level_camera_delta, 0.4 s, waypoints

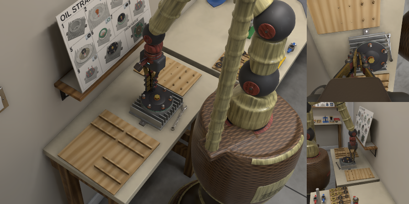R 28 1247 1129, 0 100 0, 77 0 -64, 7. Camera 1329, 2 77 64, 100 -3 0

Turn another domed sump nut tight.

R500500500500501500510
